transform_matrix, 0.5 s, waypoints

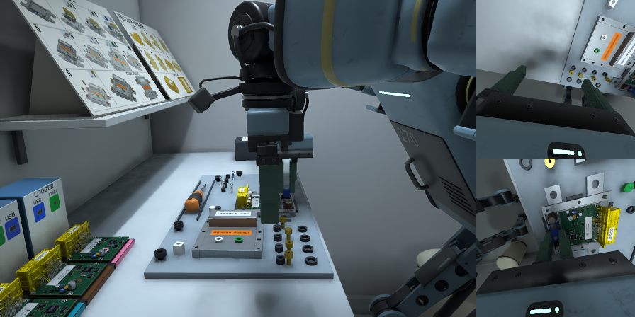R 403 17 62, 0 0 -100, 100 2 0, 14. L 447 326 152, 0 0 -100, 0 -100 0, 110. Base. Camera 451 759 308, 8 -97 -23, -100 -7 -4
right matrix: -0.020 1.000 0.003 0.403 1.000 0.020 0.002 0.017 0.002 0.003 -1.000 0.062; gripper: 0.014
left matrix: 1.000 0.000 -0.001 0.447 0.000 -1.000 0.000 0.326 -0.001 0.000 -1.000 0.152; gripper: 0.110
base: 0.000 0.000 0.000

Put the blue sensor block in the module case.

right matrix: -0.021 1.000 0.003 0.401 1.000 0.021 0.004 0.019 0.004 0.003 -1.000 0.052; gripper: 0.000
left matrix: 1.000 0.000 -0.001 0.447 0.000 -1.000 -0.001 0.326 -0.001 0.001 -1.000 0.152
